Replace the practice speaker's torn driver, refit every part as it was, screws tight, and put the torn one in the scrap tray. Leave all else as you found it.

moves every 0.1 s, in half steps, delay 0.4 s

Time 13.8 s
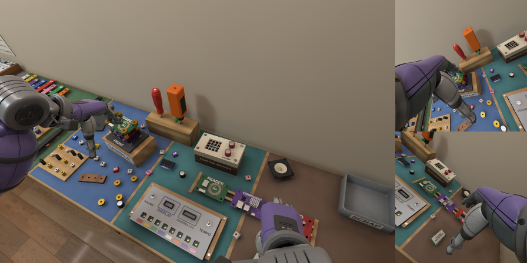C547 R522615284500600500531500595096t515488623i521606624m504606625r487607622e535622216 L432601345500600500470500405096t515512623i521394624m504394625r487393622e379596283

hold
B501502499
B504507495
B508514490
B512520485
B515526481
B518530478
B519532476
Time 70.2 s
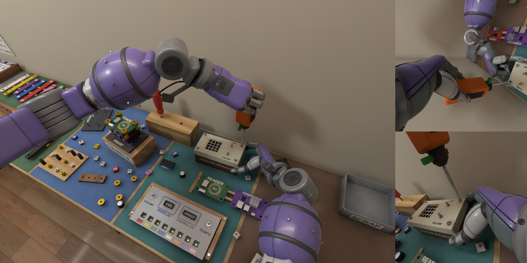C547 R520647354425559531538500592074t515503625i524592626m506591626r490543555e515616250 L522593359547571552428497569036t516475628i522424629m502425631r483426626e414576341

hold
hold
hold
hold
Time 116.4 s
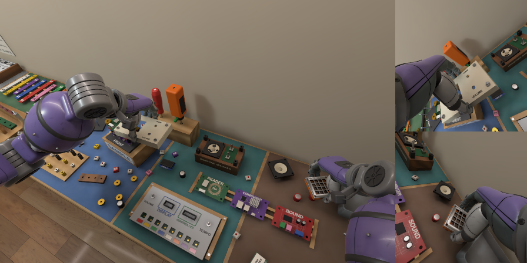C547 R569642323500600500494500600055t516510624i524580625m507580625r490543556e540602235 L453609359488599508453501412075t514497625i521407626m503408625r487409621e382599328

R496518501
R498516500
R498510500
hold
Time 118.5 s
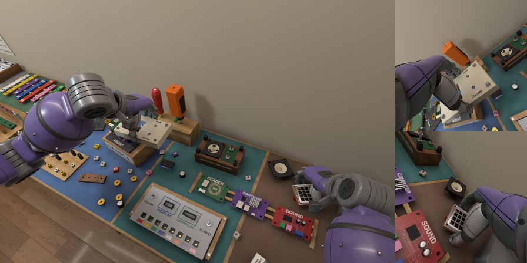C547 R564650323501600500496500600069t516505624i524588625m507588625r490540563e536606233 L453609359488599508453501412075t514497625i521407626m503408625r487409621e382599328

R500482500
R498464502
R487462510500502500500
R470466520500506500500
R450464533500512500500
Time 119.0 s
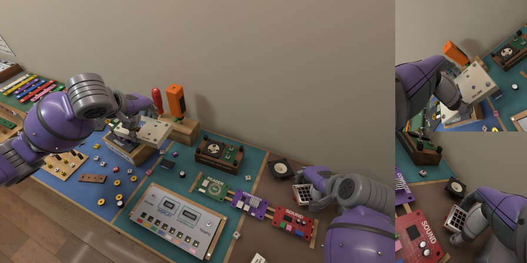C547 R564649323501600500496500600068t515505624i524588625m507588625r490540566e537606233 L453609359488599508453501412075t514497625i521407626m503408625r487409621e382599328

R435460543500516500500
R424458550500518500500
R418458555500520502500
R416460555500522502500
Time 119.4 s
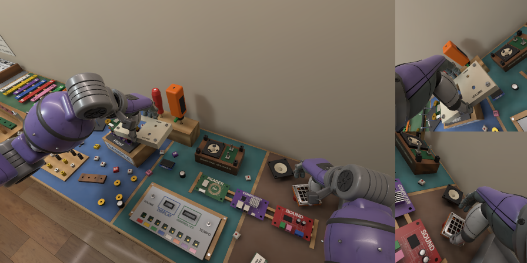C547 R560641326501600500500500600068t515505624i524588625m507588625r490540566e536606235 L453609359488599508453501412075t514497625i521407626m503408625r487409621e382599328

R414468555500520500500
R409476558500520500500
R409484560500522500500
R413490558500522500500
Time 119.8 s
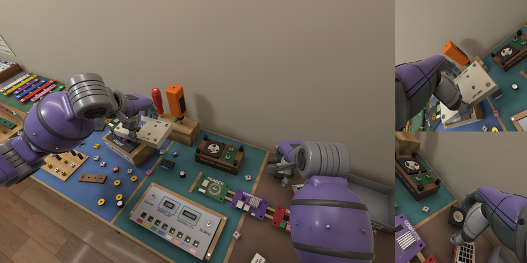C547 R543632337501600500514500599068t515505624i524588625m507588625r490540566e531608245 L453609359488599508453501412075t514497625i521407626m503408625r487409621e382599328

R411496558500522502500e459488562
R426500550500518500500e482476551
R439502540500514500500e483478542
R461510525500510500500
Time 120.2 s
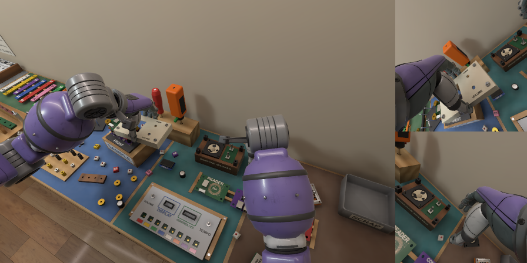C547 R523627350501600500530500595068t515505624i524588625m507588625r490540566e519609260 L453609359488599508453501412075t514497625i521407626m503408625r487409621e382599328

R476516515
R489514507502502500500
hold
hold
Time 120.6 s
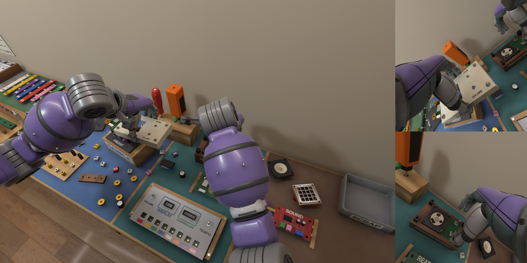C547 R508628360500600499542500591068t515505624i524588625m507588625r490540566e515605269 L453609359488599508453501412075t514497625i521407626m503408625r487409621e382599328

hold
R492510503t500502500i500499500m499499500
R485522508t500507500i500497500m499497500r500500499
R481528510t500502500m500498500r500500501
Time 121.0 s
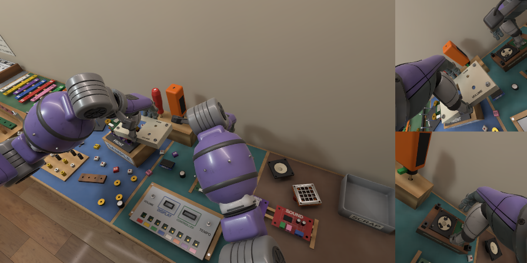C547 R506630361501600500544500590068t515505624i524588625m507588625r490540566e513606270 L453609359488599508453501412075t514497625i521407626m503408625r487409621e382599328

R481528508t500504500m500498500r499500500
R489528505t500499500i500499500r500500501
R494526503m500499500
R498526500t500499500
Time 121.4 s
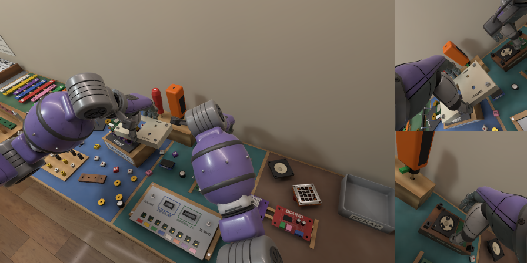C547 R504633362501600500544500590062t515509624i524586625m506586625r490540566e511607270 L453609359488599508453501412075t514497625i521407626m503408625r487409621e382599328

R498522500
R500514500
hold
hold
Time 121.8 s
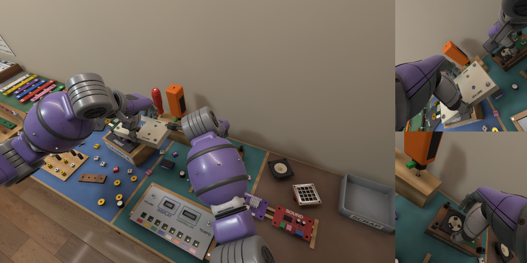C547 R502639363501600500544500590061t515509624i524585625m506585625r490540566e509608270 L453609359488599508453501412075t514497625i521407626m503408625r487409621e382599328

Rt500503500i500497500m500497500
Rt500505500i500495500m500495500
Ri500495500
Rt501500500i500499500m500499500
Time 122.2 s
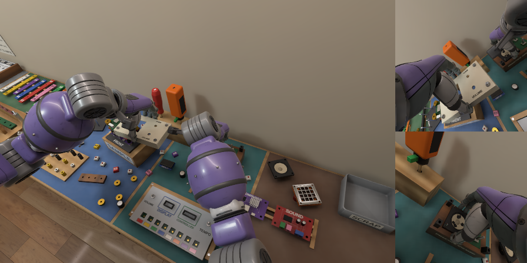C547 R502641363501600500544499590061t515509624i524585625m506584625r490540566e509608269 L453609359489599508453501412075t514497625i521407626m503408625r487409621e382599328

Rt500505500i500498500m500499500r500500499
Rt501510500i499496500m500497500r500500497
Rt501514499i499495500m500495499
Rr500500497
Ri500494500m500494499r500500497
Ri500493499r500500497
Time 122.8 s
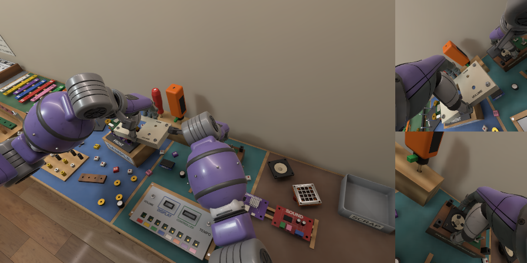C547 R502641363501600500544499590057t515510624i524582625m506582625r490540565e509608269 L453609359488599508453501412075t514497625i521407626m503408625r487409621e382599328

Rt500512499r500500497
hold
R500498500r500501497
R500496500
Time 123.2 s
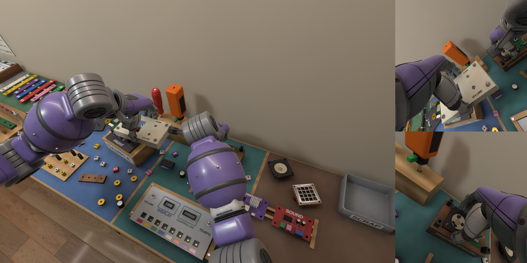C547 R502641363500600500544500590056t515511624i524582626m506582625r490540561e509608269 L453609359488599508453501412075t514497625i521407626m503408625r487409621e382599328

R500492500
R500490500r500501498
R500490500
R500488500
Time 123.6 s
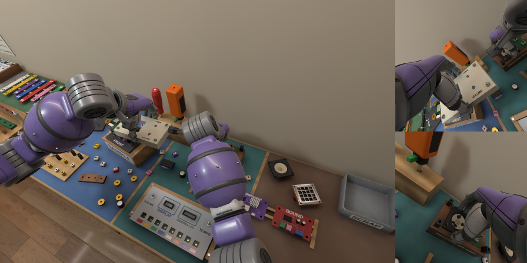C547 R502641363500600500544500590056t515511624i524581625m506582625r490541558e509608269 L453609359488599508453501412075t514497625i521407626m503408625r487409621e382599328

R500486500
R498484500
R498480500
R500476500
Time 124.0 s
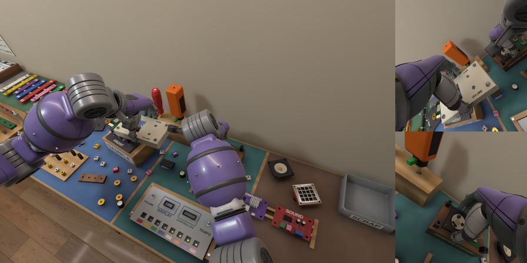C547 R502639363501600500544500590056t515511624i524581625m506582625r490542556e509608270 L453609359488599508453501412075t514497625i521407626m503408625r487409621e382599328

R500468500
R500460500
R504458498498502502500
R513458494e519482508
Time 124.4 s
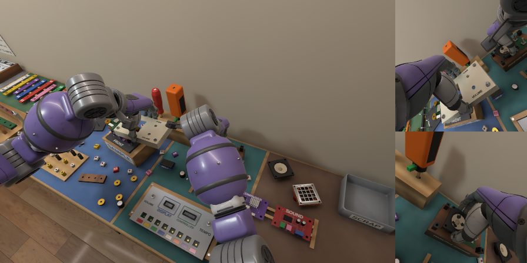C547 R502635363501600500544499590056t515511624i524581625m506582625r490542556e509607271 L453609359488599508453501412075t514497625i521407626m503408625r487409621e382599328

R532458486500502500500e540480497
R555460473500504500500e547484486
R574472462500506500500e547494470
R589482456500508500500
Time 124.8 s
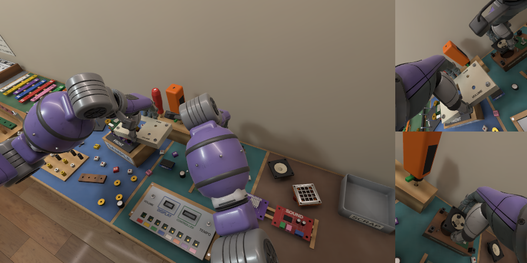C547 R503626363500600500545500589056t515511624i524581625m506582625r490542556e511604273 L453609359489599508453501412075t514497625i521407626m503408625r487409621e382599328

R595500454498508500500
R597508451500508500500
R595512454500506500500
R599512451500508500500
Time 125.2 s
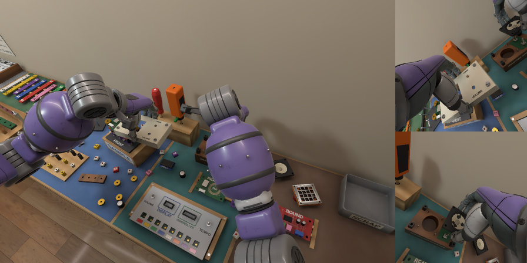C547 R518619355500600500548500588056t515511624i524581625m506582625r490542556e522602267 L453609359489599508453501412075t514497625i521407626m503408625r487409621e382599328

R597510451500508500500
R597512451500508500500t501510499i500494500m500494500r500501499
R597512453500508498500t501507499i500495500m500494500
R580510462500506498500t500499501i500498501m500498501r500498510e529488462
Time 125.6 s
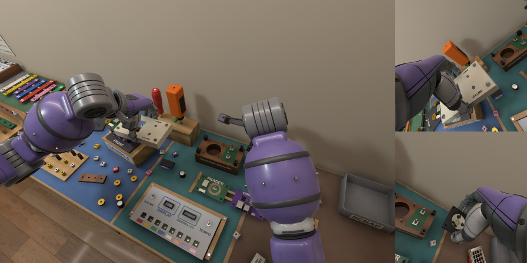C547 R539621345500600500553500585046t515517624i524578625m506578625r490542556e531603255 L453609359489599508453501412075t514497625i521407626m503408625r487409621e382599328

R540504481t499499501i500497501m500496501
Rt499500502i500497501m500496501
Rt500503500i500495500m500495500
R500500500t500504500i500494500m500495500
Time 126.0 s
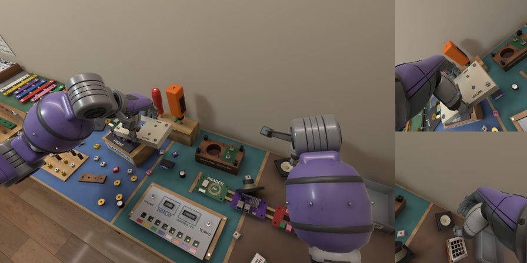C547 R559624336500600500558500582031t516526623i523572625m506572625r490542557e538601245 L453609359489599508453501412075t514497625i521407626m503408625r487409621e382599328

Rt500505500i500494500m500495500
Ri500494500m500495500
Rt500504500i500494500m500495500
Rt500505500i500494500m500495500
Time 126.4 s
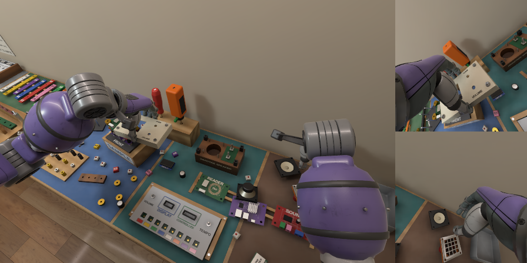C547 R560624335500600500558500582025t515527624i523567626m506567625r490540566e538601245 L453609359488599508453501412075t514497625i521407626m503408625r487409621e382600328

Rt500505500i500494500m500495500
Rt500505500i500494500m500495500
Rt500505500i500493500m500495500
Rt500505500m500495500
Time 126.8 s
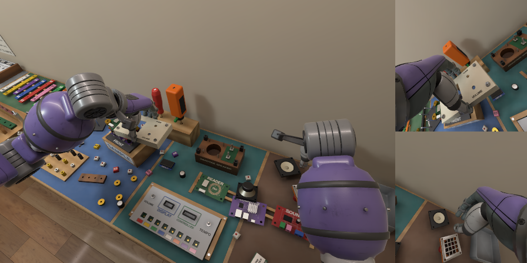C547 R561624335500600500558500582014t515532625i524560626m506561626r490540566e538601245 L453609359488599508453501412075t514497625i521407626m503408625r487409621e382600328

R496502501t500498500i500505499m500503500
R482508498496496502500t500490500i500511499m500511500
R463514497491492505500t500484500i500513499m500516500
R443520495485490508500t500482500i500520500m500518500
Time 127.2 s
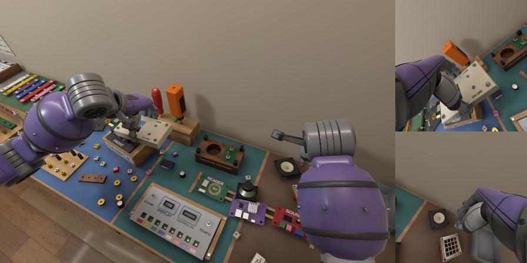C547 R560624335500600500558500582001t515538625i524552626m506555626r490540566e538601245 L453609359488599508453501412075t514497625i521407626m503408625r487409621e382600328

R429526495483488510500
R423528494481484512500i500510500
R419530494479484513500
R429526495481486510500
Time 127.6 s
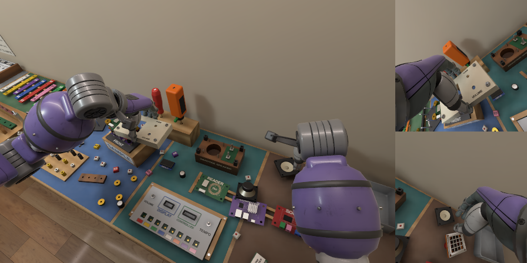C547 R553627334497600494554507584029t515524625i524566625m506570626r490540566e537602246 L453609359488599508453501412075t514497625i521407626m503408625r487409621e382600328

R441526495485490508500
R463526495491494505500
R477526493495496505500
R491516495
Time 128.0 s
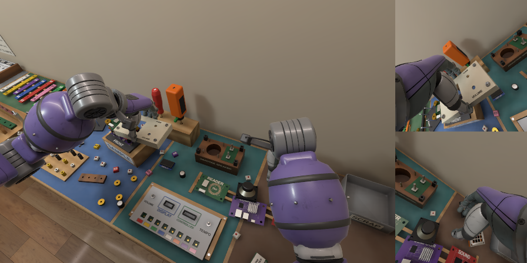C547 R536633332490597479543523587044t515517625i524576625m506577626r490540566e533604250 L453609359488599508453501412075t514497625i521407626m503408625r487409621e382600328

hold
hold
R498500500
R486510502
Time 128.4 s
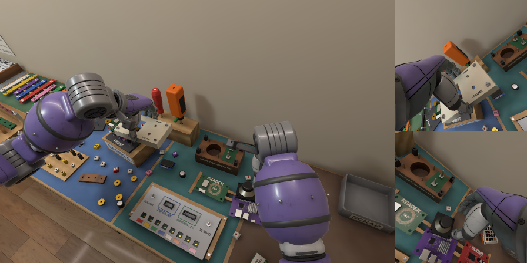C547 R530638331488596474539529587044t515517625i524576625m506577626r490540566e530606250 L453609359488599508453501412075t514497625i521407626m503408625r487409621e382600328

R474520505
R474524503
R482526500
R489528495
R495524493
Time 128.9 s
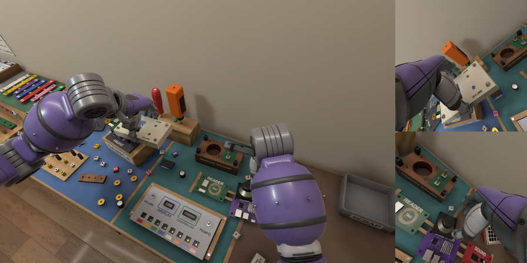C547 R527640331488596474539529588044t515517625i524576625m506577626r490540566e529607251 L453609359488599508453501412075t514497625i521407626m503408625r487409621e382600328

R499516496
hold
R500500500
hold
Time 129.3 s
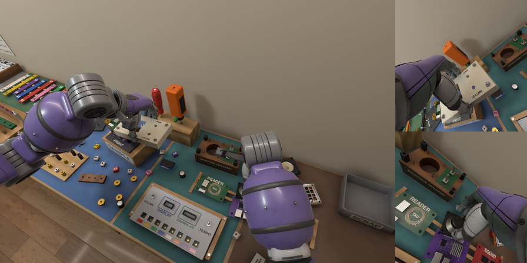C547 R524645330488596474539529587044t515517625i524576625m506577626r490540566e527610249 L453609359488599508453501412075t514497625i521407626m503408625r487409621e382600328

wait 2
Rt500506500i500495500m500495500
hold
Rt500506500i500495500m500495500
Rt500505500i500495500m500494500
Rt500505500i500495500m500495500
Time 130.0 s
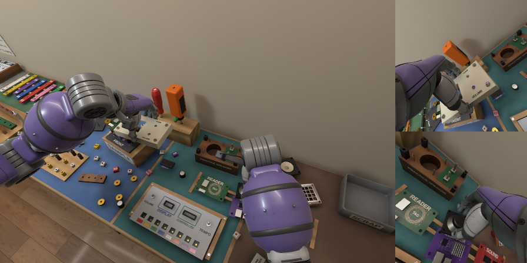C547 R524646330488596474539528587043t515518625i524575625m506576626r490540566e527610249 L453609359488599508453501412075t514497625i521407626m503408625r487409621e382600328

Rt500505500i500495500m500494500
Rt499500500i500495500m500499500
Rt500505499i500498500m500497499
Rt501514496i499495498m500494497r500500498
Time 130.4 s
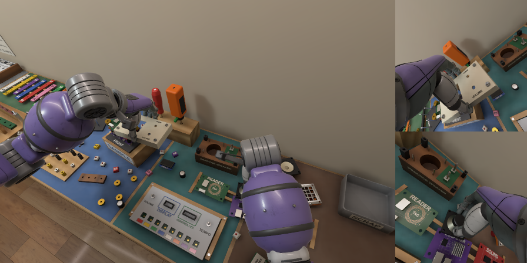C547 R524646330488596474539528587028t515525625i524568625m506569626r490540566e527610249 L453609359488599508453501412075t514497625i521407626m503408625r487409621e382600328

Rt502523493i499492497m500490496r500500497
hold
Ri499491498r500500497
Ri498490497m499489496r500500497
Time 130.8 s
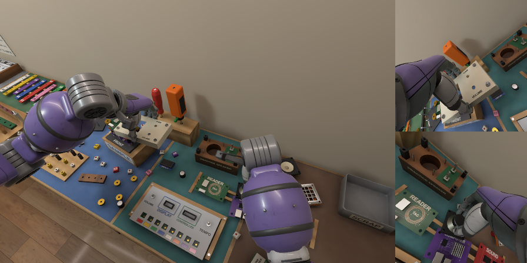C547 R524646330488596474539528587026t515526625i524566625m506567626r490540566e527610249 L453609359488599508453501412075t514497625i521407626m503408625r487409621e382600328

hold
Rt502521493r500500497
R500496500t502522493
R500488500i499489497m500489496r500501497
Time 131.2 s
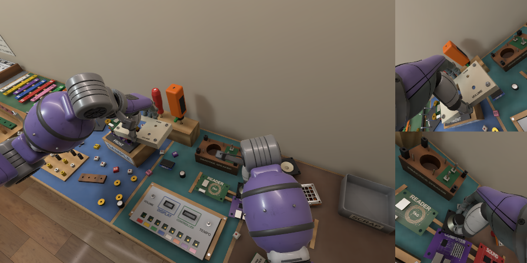C547 R524646330488596474539528587024t516528624i524566625m506567625r490540561e527610249 L453609359488599508453501412075t514497625i521407626m503408625r487409621e382600328

R500480500t502522493
R500474500r500501498
R502468500
R504462499
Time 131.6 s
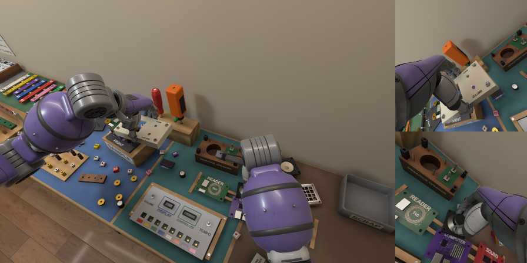C547 R524645330488596474539528587024t515528624i524566625m506567625r490541558e527610249 L453609359488599508453501412075t514497625i521407626m503408625r487409621e382600328

R514466496500502500500i498489497r500501499
R530478494502504498500
R551488487504508498500
R572492483505510495500
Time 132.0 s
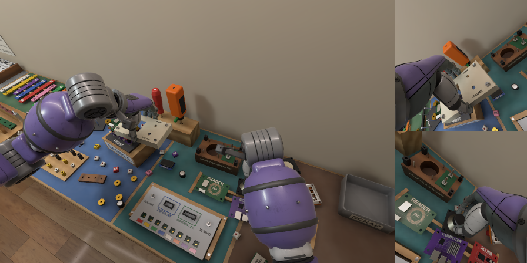C547 R525638330488596474539528588024t515528624i524566625m506567625r490542556e528608250 L453609359488599508453501412075t514497625i521407626m503408625r487409621e382600328

R588494479507512493500
R596494478509514493500
R600494477509516495500
R602492477509516495500
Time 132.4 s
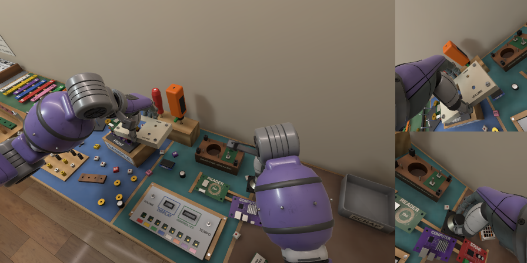C547 R536635328489597477545525586024t515528624i524566625m506567625r490543556e533606247 L453609359489599508453501412075t514497625i521407626m503408625r487409621e382600328

R600494477509514493500e526480468
R600494477509514491500
R602492475509516493500
R598492475509514493500
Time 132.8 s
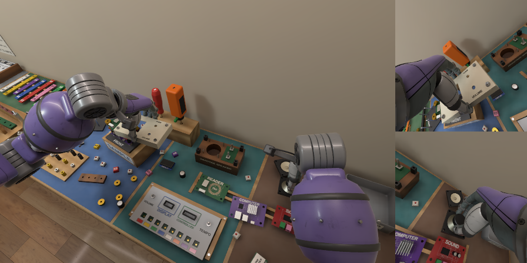C547 R557633324491598485555517582024t515528624i524566625m506567625r490543556e538603240 L453609359489599508453501412075t514497625i521407626m503408625r487409621e382600328

R600492477509514493500
R598494477507516493500
R590494478507514493500
R576494482507512493500
